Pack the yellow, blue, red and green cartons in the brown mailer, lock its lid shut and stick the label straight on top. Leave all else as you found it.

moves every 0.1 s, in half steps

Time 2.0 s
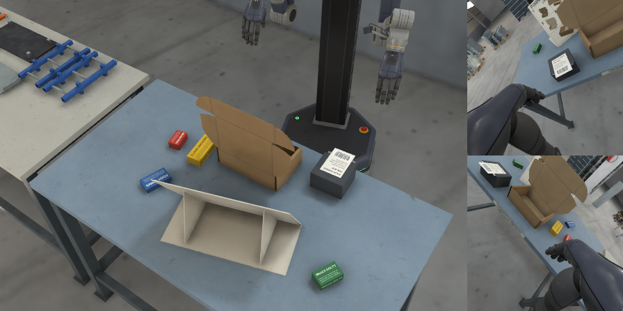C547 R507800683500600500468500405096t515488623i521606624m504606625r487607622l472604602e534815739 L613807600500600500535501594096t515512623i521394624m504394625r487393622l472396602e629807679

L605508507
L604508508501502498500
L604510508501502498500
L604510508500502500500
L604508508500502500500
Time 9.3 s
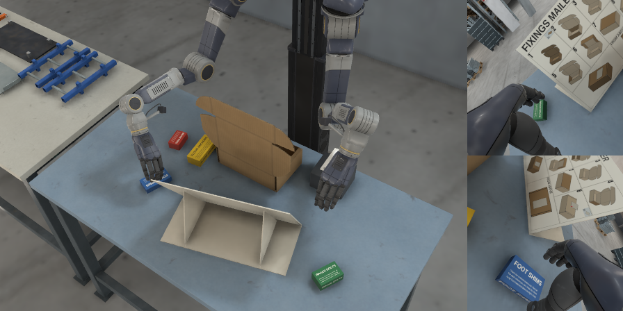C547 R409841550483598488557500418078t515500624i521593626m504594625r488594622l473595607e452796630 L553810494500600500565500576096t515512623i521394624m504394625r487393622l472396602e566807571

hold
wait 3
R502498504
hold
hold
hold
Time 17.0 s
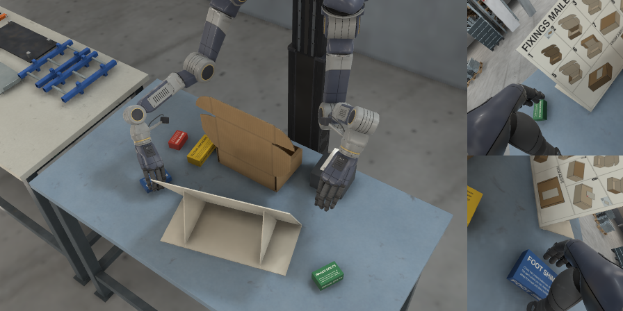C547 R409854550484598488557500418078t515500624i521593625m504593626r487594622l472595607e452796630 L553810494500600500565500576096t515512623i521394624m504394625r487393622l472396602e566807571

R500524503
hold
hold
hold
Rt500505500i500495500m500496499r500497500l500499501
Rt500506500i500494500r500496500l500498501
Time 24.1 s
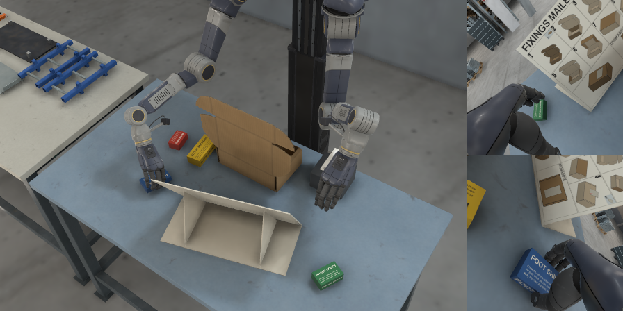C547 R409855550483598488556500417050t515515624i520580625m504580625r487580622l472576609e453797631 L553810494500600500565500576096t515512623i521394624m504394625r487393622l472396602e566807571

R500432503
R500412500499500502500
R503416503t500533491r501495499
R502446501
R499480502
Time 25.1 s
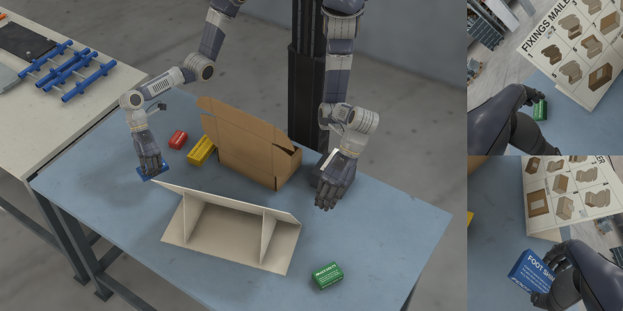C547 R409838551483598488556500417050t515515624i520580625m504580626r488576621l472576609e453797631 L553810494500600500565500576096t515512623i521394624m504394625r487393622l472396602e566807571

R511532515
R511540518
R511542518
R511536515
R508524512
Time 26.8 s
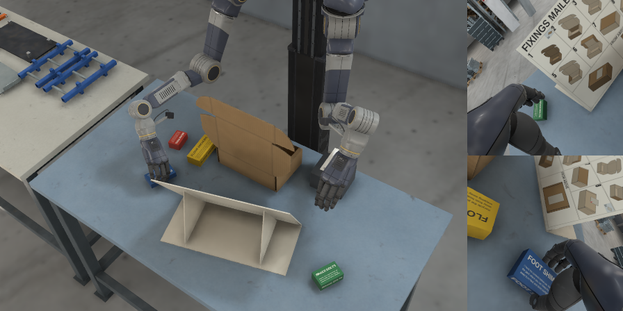C547 R412853555483598488556500417059t515510625i520585626m504585626r488580621l472581609e457802636 L553810494500600500565500576096t515512623i521394624m504394625r487393622l472396602e566807571

Rt500495500i500503500m500503500
hold
R502500501i500498500
Rt500501500
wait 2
R500502503505502494500
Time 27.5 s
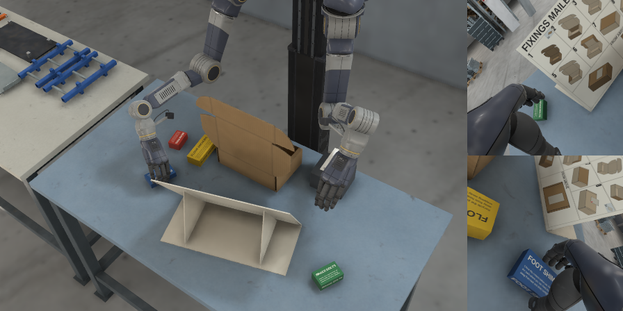C547 R413853555483598489556500417065t515507625i520586626m504587626r488586621l472588609e457802636 L553810494500600500565500576096t515512623i521394624m504394625r487393622l472396602e565807571

R499508502510504485500
R497510500510504482500
R497508500509504484500
R499504502506502490500
hold
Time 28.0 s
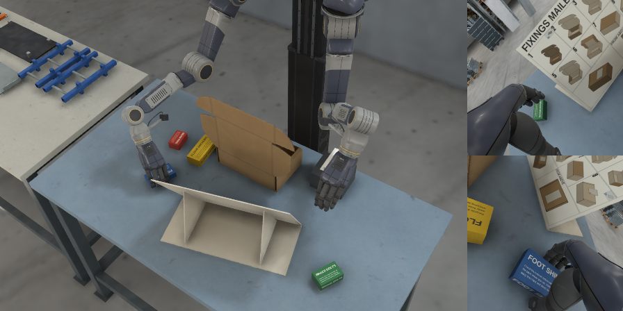C547 R412855555496600497554500416065t515507625i520586626m504587626r488586621l472588609e451796631 L553811494500600500565500576096t515512623i521394624m504394625r487393622l472396602e565807571

hold
hold
Rt500504500i501496500m500495500r500495500l501496500
hold
Rt500504500m500495500r500495500l500496500
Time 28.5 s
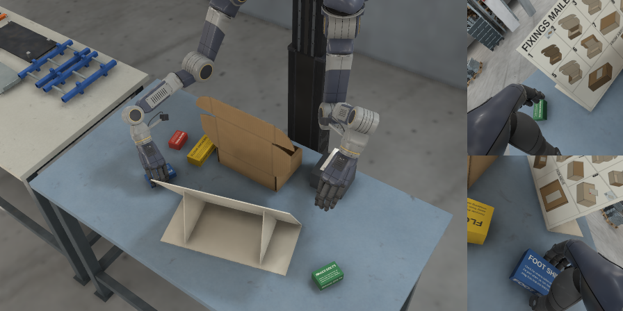C547 R412855555496600497554500416057t515511625i521583626m504583626r488582621l473584609e451796631 L553811494500600500565500576096t515512623i521394624m504394625r487393622l472396602e566807571

Rt500504500i500495500m500494500r500495500l500496500
Rt500504500m500494500r500499500l500496500
Rt500504500i500495500m500499500r500501500l500496500
Rt500505500i500498500m500498499r500499500l500496500
Rt501518497i499492499m500495498r500498500
Rt502530493i499485497m501490497r500496500
Rt502533492i499483497m501489497r500496500
Rt502533491i500481496m501487497r500495499l500497500
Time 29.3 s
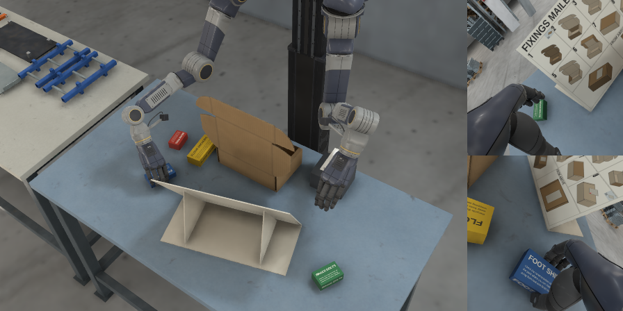C547 R412855555496600497554500416050t516515624i521579625m504580625r488580621l472577609e451796631 L553810494500600500565500576096t515512623i521394624m504394625r487393622l472396602e566807571

Rt502533492l500496500
Rl500499500
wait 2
R503494503
R502486501
R500474503
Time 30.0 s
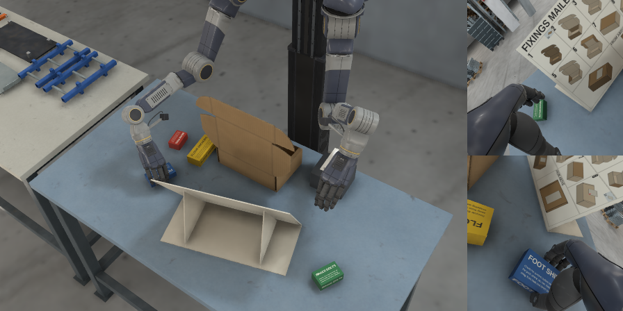C547 R413854555496600497554500416050t516514625i521579625m504579625r488579621l473576609e451796631 L553811494500600500565500576096t515512623i521394624m504394625r487393622l472396602e566807571

R500464503
R502452504
R502442501
R500438500
R502442501
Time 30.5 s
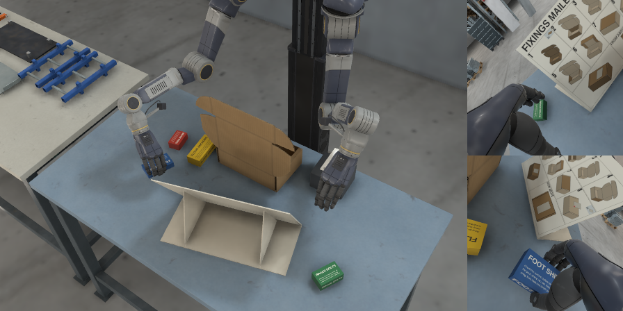C547 R413841555495600497554500416050t516514625i521579625m504579625r488579621l473576609e451796631 L553810494500600500565500576096t515512623i521394624m504394625r487393622l472396602e566807571

R500462503
R500484503
Rt500534491i499482497m500488498r500496500
hold
R502494510
R509486548502500501500
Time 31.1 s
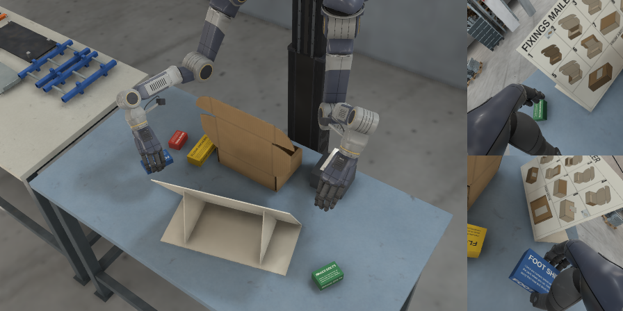C547 R413837557495600497554500416050t516514624i521579625m504579626r487580622l472577609e451796631 L553811494500600500565500576096t515512623i521394624m504394625r487393622l472396602e566807571

R518480587502502501500
R526480604502502501500
R533482605502500501500
R543484600
R552486595502498501500
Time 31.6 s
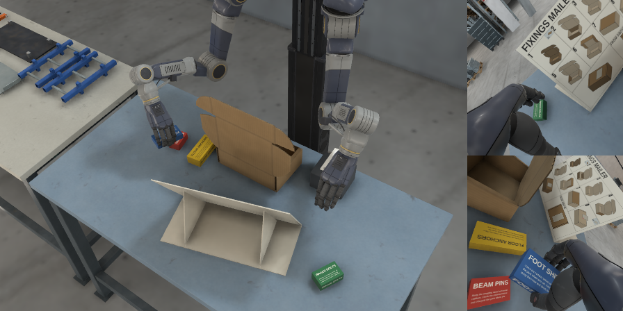C547 R422833584493600498553502415050t516514624i521579625m504579626r487579622l472577609e462808646 L553810494500600500565500576096t515512623i521394624m504394625r487393622l472396602e566807571

R563488589
R571488583503498500500
R582484573503496500500
R590478562503496500500
R597474544503494500500
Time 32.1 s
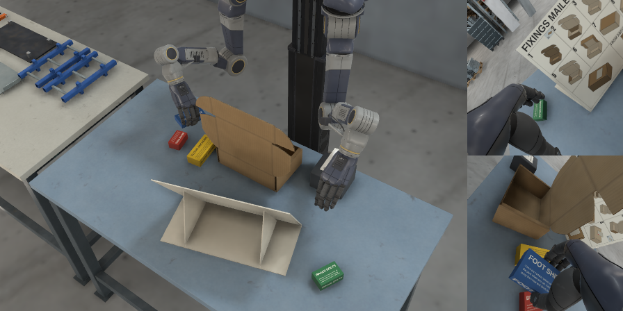C547 R443829603492600499555504417050t516514624i521579625m504579626r487579622l472577609e480814661 L553810494500600500565500576096t515512623i521394624m504394625r487393622l472396602e565807570

R600468528501492498500
R601464508501490498500
R601460490501490498500
R596460472501490498500t499533491i500481497r501495499l500499500
R591462459500488497500
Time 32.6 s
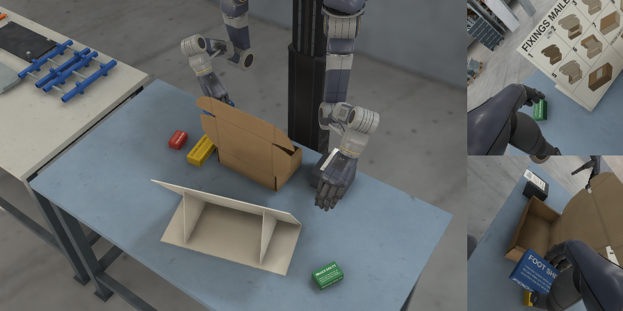C547 R470819601492600499563504422050t516514624i521579625m504579626r488579621l472576609e488815668 L553810494500600500565500576096t515512623i521394624m504394625r487393622l472396602e565807570

R587466448498488499500
R584472440498488499500
R582480433498486496500
R577490429498486496500
R576502428497486497500
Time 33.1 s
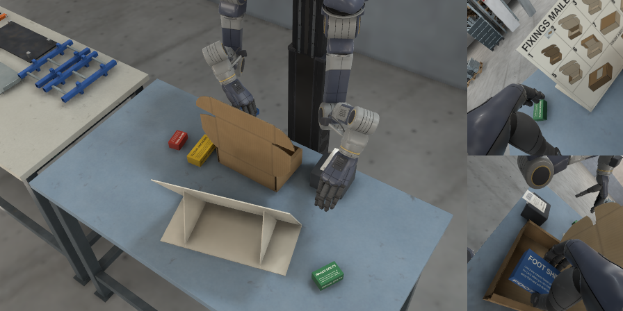C547 R492815583494600498572503431050t515514624i521579626m504579626r488579621l472576609e480814657 L553811494500600500565500576096t515512623i521394624m504394625r487393622l472396602e565807570

R576514428497486497500
R574530432497486497500
R569544438497486497500
R560560449497486497500
R547572461497490497500
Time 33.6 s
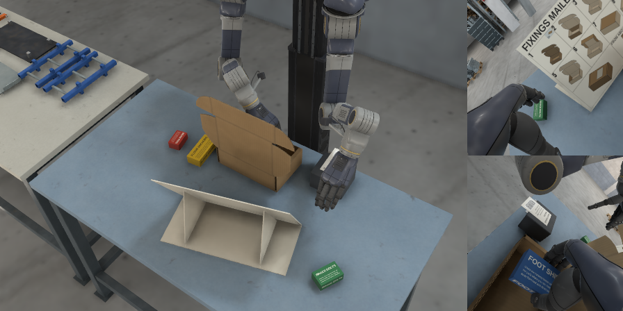C547 R511827565496600497581502441050t515514624i521579626m504579626r488579621l472576609e478812646 L553811494500600500565500576096t515512623i521394624m504394625r487393622l472396602e565807571

R525586480497494497500
R507594495
R499590502t501534491
R497578503
R497558503
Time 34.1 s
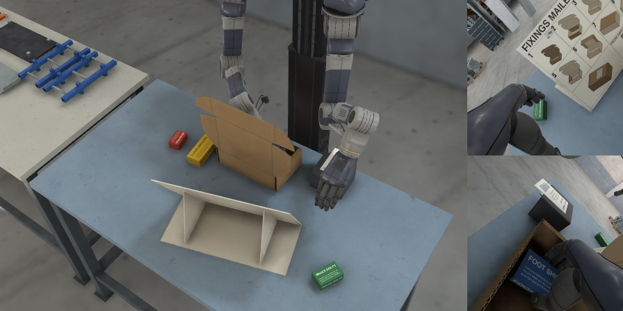C547 R513851563497600496582500443050t515514624i521579626m504579626r488579621l472576609e480813652 L553811494500600500565500576096t515512623i521394624m504394625r487393622l472396602e565807571

R497538503
R497516503
hold
hold
hold
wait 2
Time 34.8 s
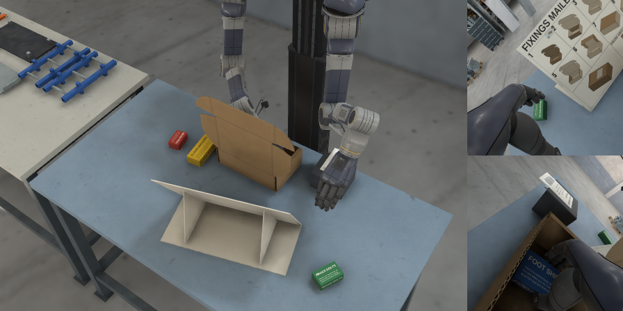C547 R513854563497600496582500442050t515514624i521579626m504579626r488579621l472576609e481814653 L553811494500600500565500576096t515512623i521394624m504394625r487393622l472396602e565807570

R500500503t501518498i500491499m500494499r500498500
Rt500499500i500499500m500499500r500499500
Rt500499500i500502500m500502500r500502500l500502500
Rt500498500i500503500m500503500r500503500l500504500
Rt500498500i500504500m500504500r500505500l500505500
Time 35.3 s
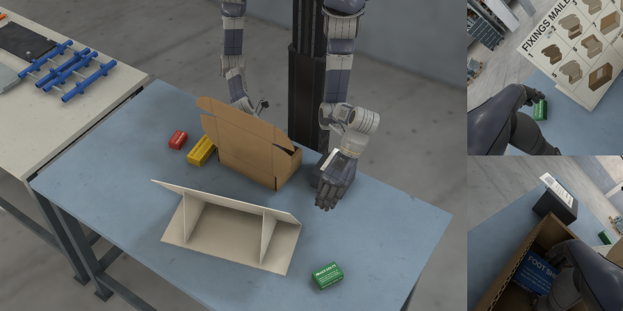C547 R513854563497600496582500442056t515511625i521581626m504582626r488582621l472579610e481814653 L553811494500600500565500576096t515512623i521394624m504394625r487393622l472396602e565807571

Rt500493500i500507500m500507500r500508500l500510500
Rt500491500i500508500m500508500r500508500l500509500
Rt500494500r500505500l501507499
Rt500498500i500502500l500503499
Rt500501500l500502499
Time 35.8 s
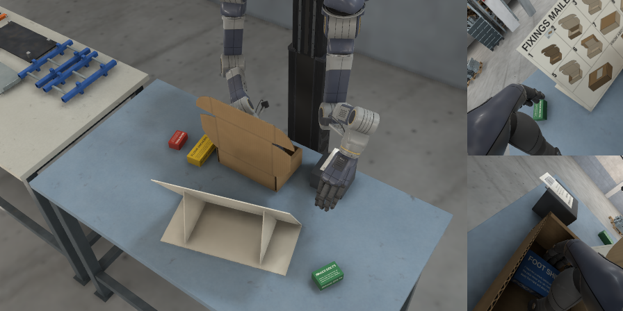C547 R513854563497600496582500442071t515503625i521589626m504590626r488590622l473587610e481814653 L553811494500600500565500576096t515512623i521394624m504394625r487393622l472396602e565807571

Rm500500499l499504499
hold
R500492503
R500482503
R499456502
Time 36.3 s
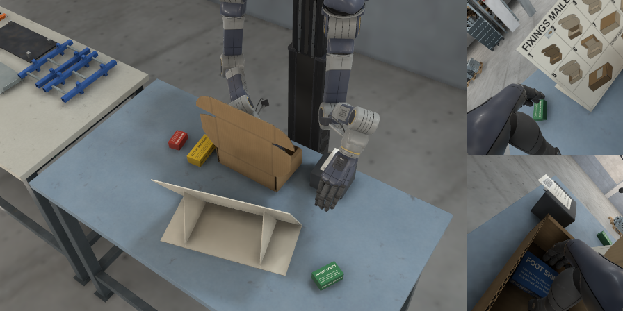C547 R513852563497600496582500443070t515504625i521589626m504590625r488590622l472591609e480814653 L553811494500600500565500576096t515512623i521394624m504394625r487393622l472396602e565807570

R499422502
R496404507
R490406518499496502500
R471420533495492506500
R445436548494490510500
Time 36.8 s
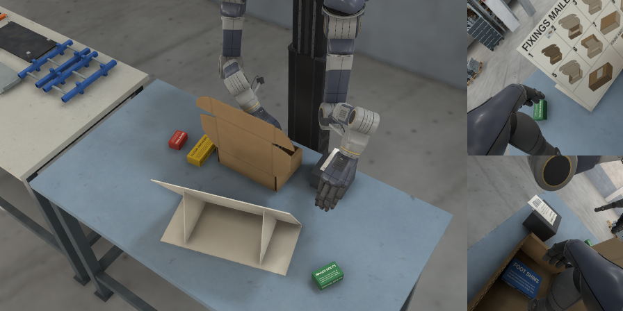C547 R509828568494600492584501446070t515504625i521589626m504590625r488590622l472591609e479813650 L553811494500600500565500576096t515512623i521394624m504394625r487393622l472396602e565807570

R427450553494492510500
R417454544495496509500
R412466543496500507500
R413484552499504504500
R417506563502506501500
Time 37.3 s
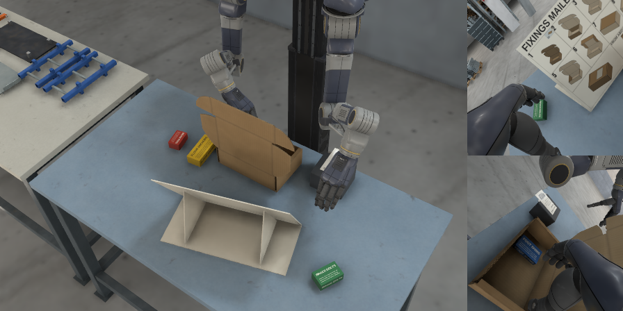C547 R486820581488599488584504446070t515504625i521589626m504590625r488590622l472591609e479814656 L553811494500600500565500576096t515512623i521394624m504394625r487393622l472396602e565807570

R423522571503504500500
R426534571504502498500
R427542566505500497500
R422546560507498495500
R417546550507498495500
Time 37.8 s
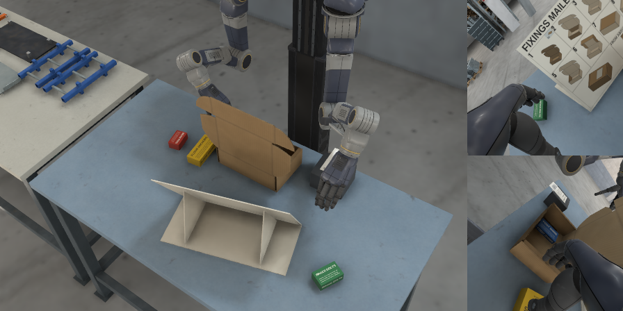C547 R465830599491599492584503446070t515504625i521589626m504590625r488590622l472591609e485815666 L553810494500600500565500576096t515512623i521394624m504394625r487393622l472396602e565807570

R412542538507496495500
R405538524507492495500
R403530508505490494500
R402522494505490494500e414484465
R401514483507490495500e399476470
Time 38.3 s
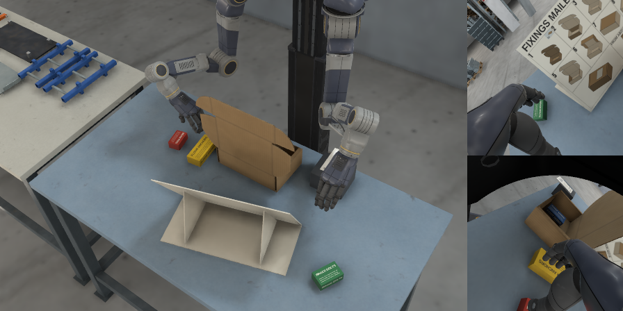C547 R439839602498600497588500453070t515504625i521589626m504590625r488590622l472591609e472813658 L553810494500600500565500576096t515512623i521394624m504394625r487393622l472396602e565807570

R399510476508490497500
R422504475505492497500
R462500486
hold
hold
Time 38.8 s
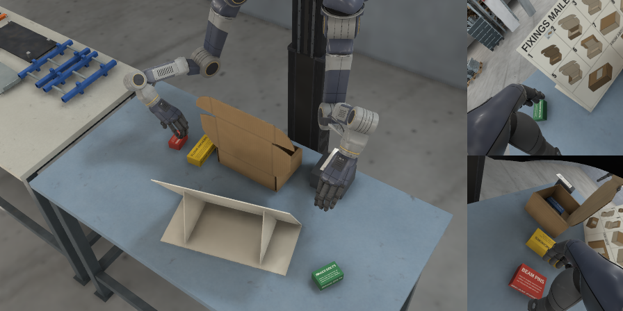C547 R425840598500600500590500457070t515504625i521589626m504590625r488590622l472591609e456807652 L553810494500600500565500576096t515512623i521394624m504394625r487393622l472396602e565807570

hold
hold
hold
R500502500
hold
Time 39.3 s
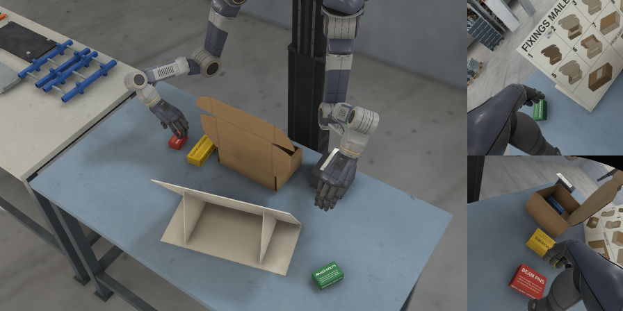C547 R425840598500600500590500457070t515504625i521589626m504590625r488590622l472591609e456807652 L553811494500600500565500576096t515512623i521394624m504394625r487393622l472396602e565807570

hold
hold
R502528501500498500500
R502558501
R503568500500498500500
R503560500
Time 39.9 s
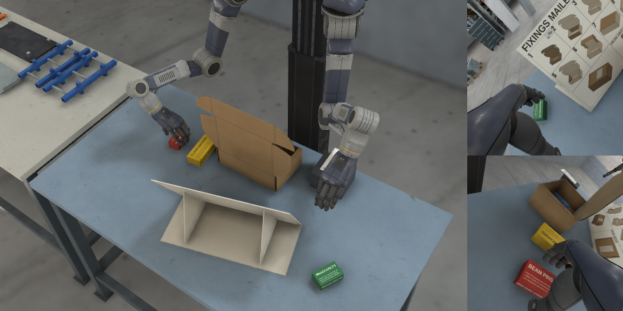C547 R426850597500600501591500458070t515504625i521589626m504590625r488590622l472591609e457808652 L553810494500600500565500576096t515512623i521394624m504394625r487393622l472396602e565807570

R502536501
hold
R502500501
hold
Rt500503500i500497500m500496500r500496500l500496501
Rt500504500i500496500m500495500r500495500l500495501
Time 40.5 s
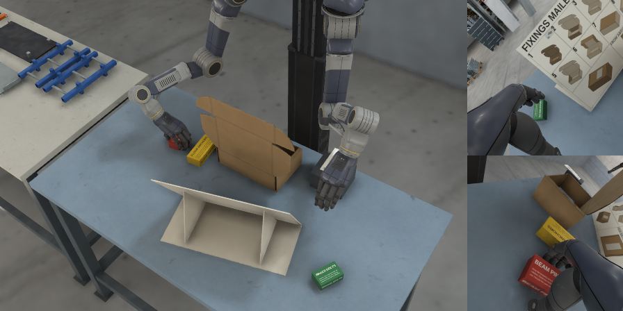C547 R426855597500600500591500458069t515505625i521589626m504589625r488589622l472590609e458808653 L553810494500600500565500576096t515512623i521394624m504394625r487393622l472396602e565807570

R500498503m500495500l500495500
Rt500504500i500496500m500495500r500495500l500496500
Rt500504500i500496500m500495500r500495500l500496500
Ri500496500m500495500r500495500l500495500
Rt500504500i500495500m500495500r500495500
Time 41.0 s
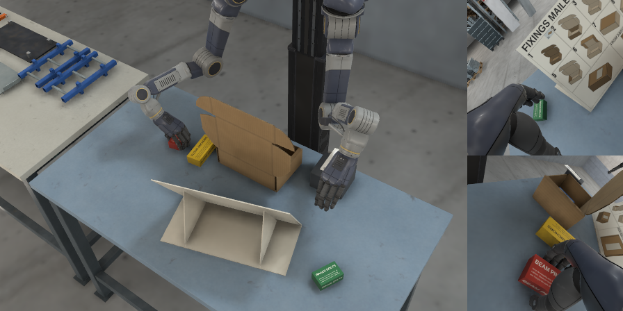C547 R426855597500600500591500458056t515510625i521582626m504581625r488581622l473582609e458808653 L553810494500600500565500576096t515512623i521394624m504394625r487393622l472396602e565807570

Rt500504500i500495500m500495500r500495500l500496500
Rt500504500i500495500m500495500r500495500l500496500
Rt500504500i500495500m500495500r499495500l500496500
Rt500504500i500494500m500495500r499495500l500496500
Rt500505500i500494500m500495500r500495500l500496500
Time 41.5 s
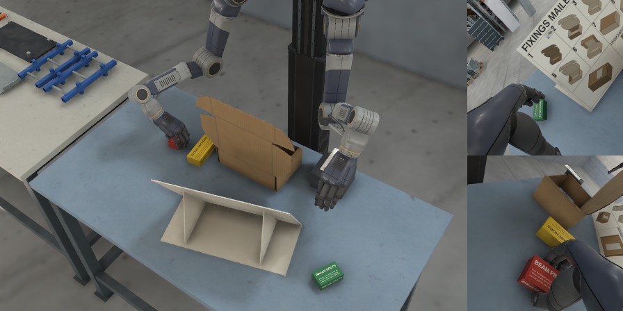C547 R426855597500600500591500458044t515516625i521574626m504574625r487574622l473576609e458808653 L553810494500600500565500576096t515512623i521394624m504394625r487393622l472396602e565807570

Rt500500499i500494500m500501500r500495500l500496500
Rt500507499i500496499m500499500r500499500l500495500
Rt501521496i499491498m500496499r500498499
Rt502533492i499486496m500492498r500496499
Rt502534490i499483495m500492497
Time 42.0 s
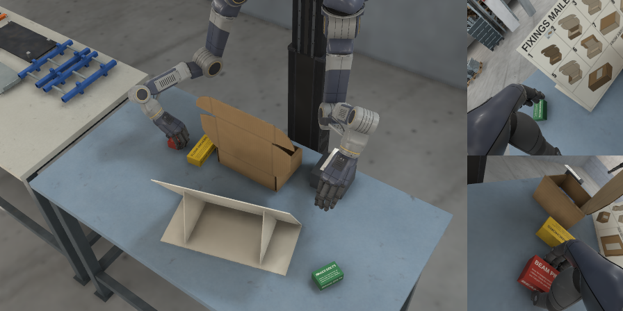C547 R426855597500600500591500458040t516518624i521572626m504572625r487572622l473570609e458808653 L553810494500600500565500576096t515512623i521394624m504394625r487393622l472396602e565807570

Rt502534490i500481495m501490497l500498500
Ri500480495r501495499
hold
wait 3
R502498501
R502496501
